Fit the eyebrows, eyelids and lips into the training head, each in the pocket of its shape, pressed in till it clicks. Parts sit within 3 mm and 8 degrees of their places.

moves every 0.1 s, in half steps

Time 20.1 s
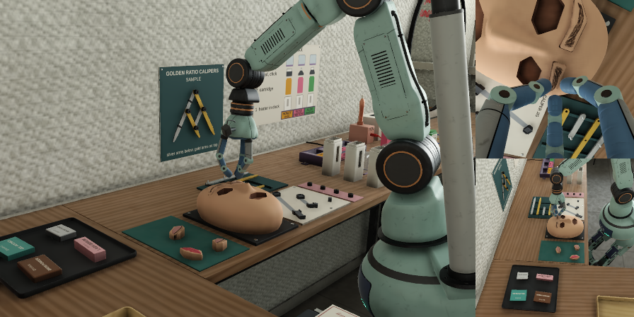C515 R502591557494600492438503579012t500488647i513508647m488507647e566480523

R498506497514500488500t500506500i495497500m505497500
R498508497512500490500t500506500i495497500m505497500
R499512498508500495500t500506500i495497500m505497500
R500516500i495497499m505497499
R500522500t500501499m503498498
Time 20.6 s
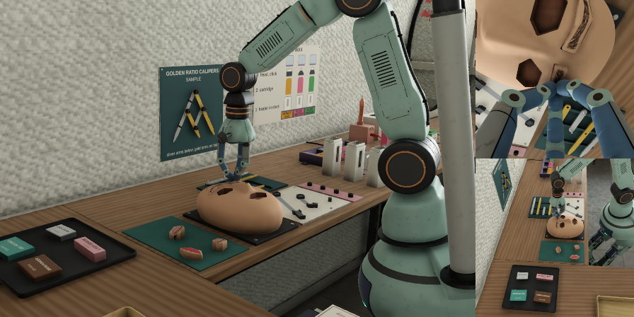C515 R502593557500600500438500579000t500495647i508505647m493505648e564481523

R499530503t500512493i485490490m516489489
R499534503t500525483i469481473m532480471
R498538504t500536470i460475452m542475450
R496538505i460475452m542475449
Ri461475453
Ri462475454m541475450
hold
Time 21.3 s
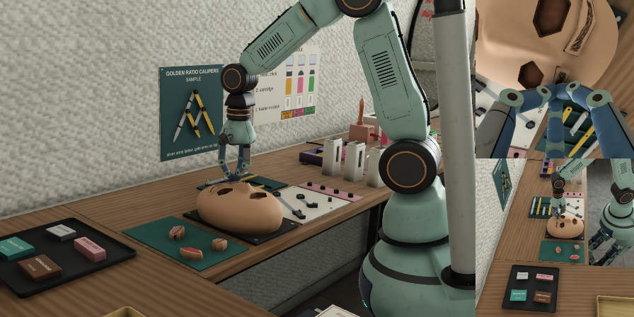C515 R502594556500600499438500578000t500497644i504505645m495504646e564481523

R494532506
R494512506
R491490501502500499500t500533472i462476455m540475451
R474474474502492499500t500522483i472481471m531481468
R457464442502482496500t500496497i497496493m505496491
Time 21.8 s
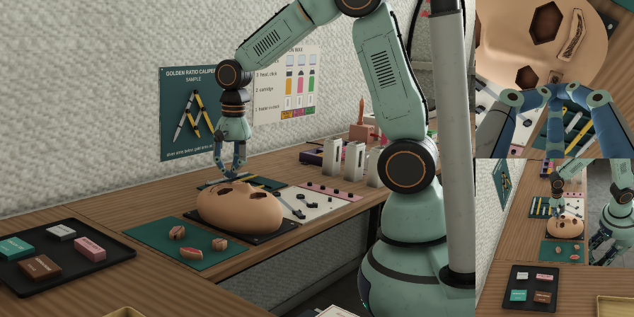C515 R498590553501600500435501576000t500496644i505505645m495504646e564481522

R445480424504472495500t500477502i518508501m483509500
R437504419504468495500t500476502i520510502m481511501
R436518417504466495500t500481503
R438524416504466495500
R440528420504466495500
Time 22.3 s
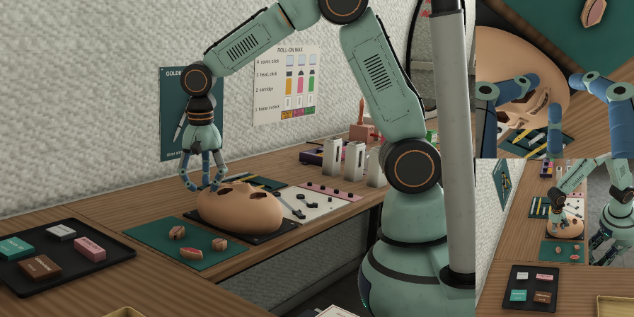C515 R481592531506600506415502553040t500471646i524514646m476514647e554485519

R438534421505468497500m498501500
R444540426503472498500
R454542437502476499500
R468538459502486499500
R481534474500494500500
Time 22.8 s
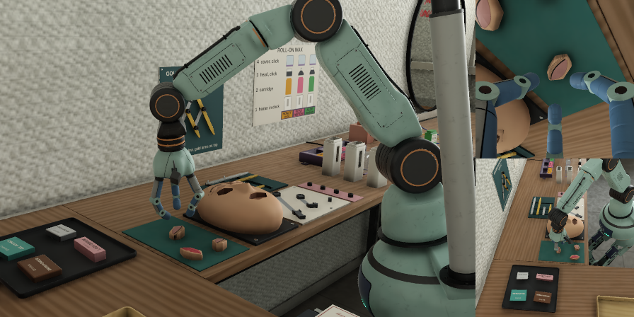C515 R469603515507599511406503534042t500471646i525514646m475515647e539494514

R492520488
hold
R500500500
hold
R500502500
R500512500
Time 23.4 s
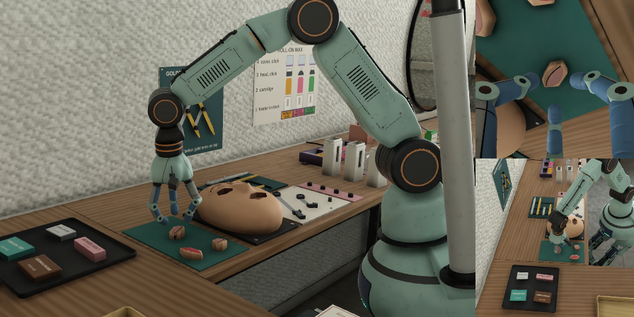C515 R468605514507599510406503533042t500471646i525514646m475515647e537496513

R500524500
R500534500
R500536500
R500528500
R500518500
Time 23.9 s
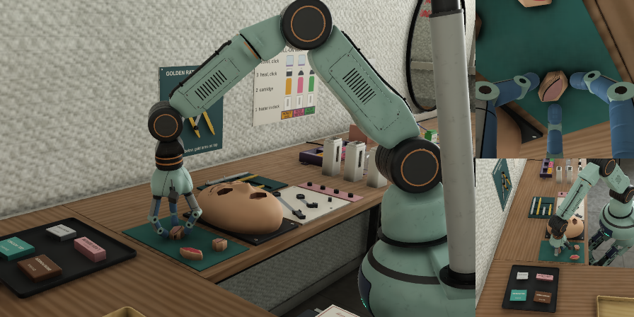C515 R468612514507599510406503533042t500471646i525514646m475515647e534498513

hold
hold
Rt500505500i495497500m505497500
Rt500511500i490494500m510494500
Rt500502500i498499500m502499500
